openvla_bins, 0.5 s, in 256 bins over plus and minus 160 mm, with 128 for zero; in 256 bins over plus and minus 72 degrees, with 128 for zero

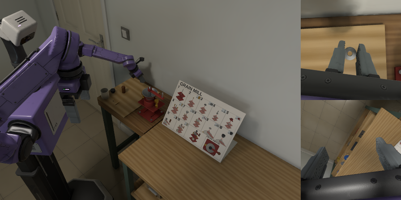R -214 22 714, 1 75 66, 7 -66 75, 94. L -59 -145 1666, 40 50 77, 54 55 -63, 25. Base. Camera 1085, -1 -75 -66

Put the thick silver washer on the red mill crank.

128 128 128 128 128 128 255 146 138 34 128 140 137 44 128 128 128
